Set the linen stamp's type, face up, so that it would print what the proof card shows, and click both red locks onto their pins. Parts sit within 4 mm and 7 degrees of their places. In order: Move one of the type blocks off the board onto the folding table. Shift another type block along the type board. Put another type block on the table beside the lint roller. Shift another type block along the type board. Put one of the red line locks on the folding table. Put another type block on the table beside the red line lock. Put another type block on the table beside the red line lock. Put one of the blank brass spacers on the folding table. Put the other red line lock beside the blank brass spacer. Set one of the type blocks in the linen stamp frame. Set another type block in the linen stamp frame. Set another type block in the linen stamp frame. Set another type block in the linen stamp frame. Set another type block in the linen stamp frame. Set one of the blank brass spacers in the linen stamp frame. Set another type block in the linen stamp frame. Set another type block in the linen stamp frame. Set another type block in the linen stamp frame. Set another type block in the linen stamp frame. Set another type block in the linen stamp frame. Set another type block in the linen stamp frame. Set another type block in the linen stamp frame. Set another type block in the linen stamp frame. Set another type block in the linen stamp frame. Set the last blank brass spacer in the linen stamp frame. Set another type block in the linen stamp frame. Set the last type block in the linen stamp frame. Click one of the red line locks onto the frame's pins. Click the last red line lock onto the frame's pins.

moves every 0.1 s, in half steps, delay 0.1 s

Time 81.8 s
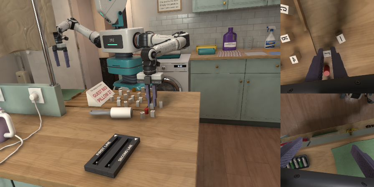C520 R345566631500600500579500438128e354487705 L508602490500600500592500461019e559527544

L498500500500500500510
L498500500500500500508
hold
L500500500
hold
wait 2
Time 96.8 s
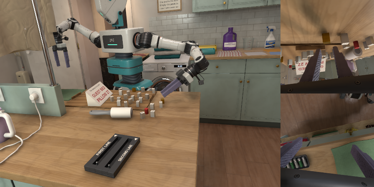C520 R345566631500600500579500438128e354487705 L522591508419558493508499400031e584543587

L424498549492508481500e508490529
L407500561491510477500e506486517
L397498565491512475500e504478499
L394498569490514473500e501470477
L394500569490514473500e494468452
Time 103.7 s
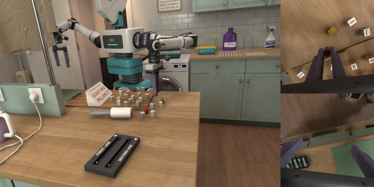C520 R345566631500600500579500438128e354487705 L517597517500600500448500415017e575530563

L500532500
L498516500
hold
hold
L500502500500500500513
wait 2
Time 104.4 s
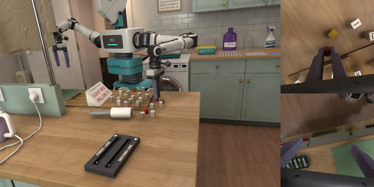C520 R345566631500600500579500438128e354487705 L517602517500600500448500415017e576530563

hold
hold
hold
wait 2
L500480500
L500456500
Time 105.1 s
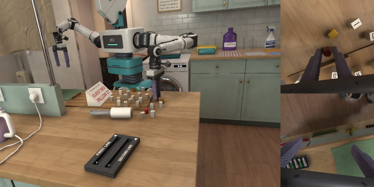C520 R345566631500600500579500438128e354487705 L517602517500600500448500415030e576530564

L500434500
L500424500
L500430500
L500448500
L500474500
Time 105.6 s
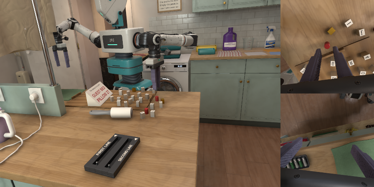C520 R345566631500600500579500438128e354487705 L517585517499600499447499415030e575530563

hold
L500500500
hold
B500500499
B498500494
B495500483
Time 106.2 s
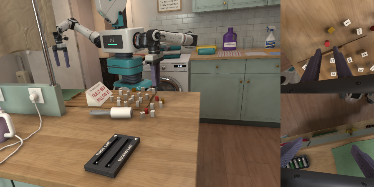C520 R345566631500600500578500438128e354487705 L516582517500600500447500415030e575529562

B492500471
L498498500 B489500460
R498500502 B485501450
L498500500 B483501441
B481501433
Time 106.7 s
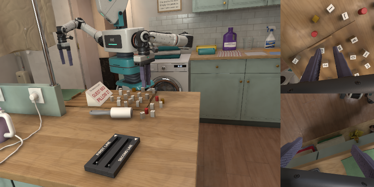C520 R347566654500600500569500427128e364487723 L500582516500600500436500423030e566529553

R500500502 L500500500500502500500 B480501428
B479502425
L500500500 B478502424
B478501424
B479501427
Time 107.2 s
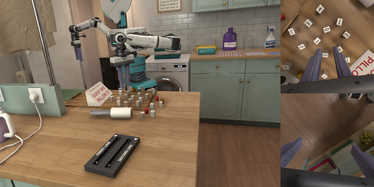C520 R361566696500600500546500411128e396488757 L469582521500600500416500445030e544529538

B481501432
B483501438
B485501445
B487501455
R500500498 B490501466
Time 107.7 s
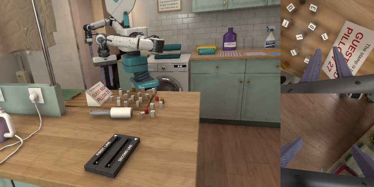C520 R382566728500600500523500403128e432488779 L445582532500600500406500467030e520529531

L502500498 B493500477
B497500489
R498500498 L502500500500498500500 B498500496
B496500496
B492500491
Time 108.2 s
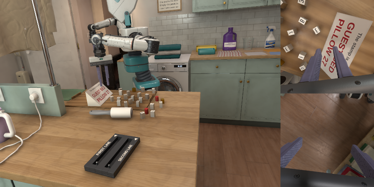C520 R388566735500600500517500401128e444487784 L440582535500600500404500472030e514529530

B487500487
B482500482
B478500478
R502500502 L500500500 B475501474
B472501470
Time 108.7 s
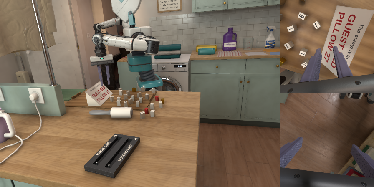C520 R404566744500600500510500400128e464487789 L441582541500600500402500479030e514529530

B468501466
B464501462
B460502458
L500500500 B457502454
B453502451
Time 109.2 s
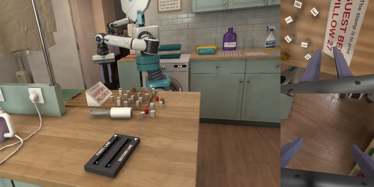C520 R434566758500600500496500400128e494487794 L442582551500600500400500492030e513529531

B450502448
B447503445
R502498500 L500498500 B445503442
L500500500 B442503439
R502500500 B440503436
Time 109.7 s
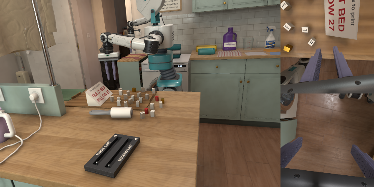C520 R483566771500600500475500403128e548487793 L448582567500600500401500513030e513529532

B437504434
L500500500 B435504432
B433505430
B432505428
B430505426
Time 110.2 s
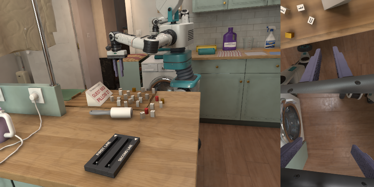C520 R546566772500600500451500413128e614488777 L460582584500600500408500538030e513529534

B429505425
B427505424
B427505423
B426505422
R500500500 B426505421
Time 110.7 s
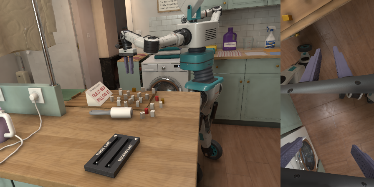C520 R614566754500600500428500431128e680488740 L477582599500600500423500564030e514529535

B425505421
B425506422
B426506422
B427505423
B427505423
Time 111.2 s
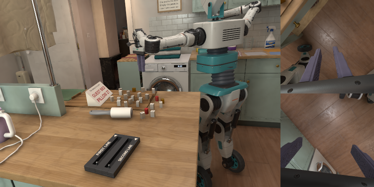C520 R676566715500600500411500455128e735488682 L499582608500600500445500584030e515529536

B428505424
B429505425
B431505427
B432504429
B434504431
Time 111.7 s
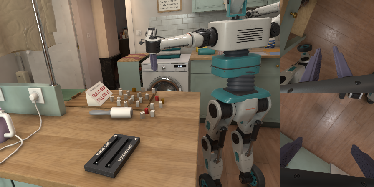C520 R722566663500600500402500483128e769488614 L522582611500600500471500596030e516529537

B436504433
B438504435
B441503437
B444503440
B446503443
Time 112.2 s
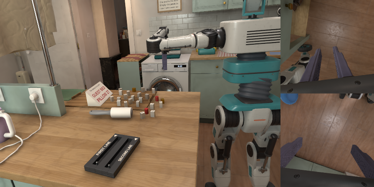C520 R748566608500600500400500508128e782488547 L542582607500600500496500600030e518529538

B448503446
R498498500 B452502450
L498500500 B455502453
B459502456
B462501460
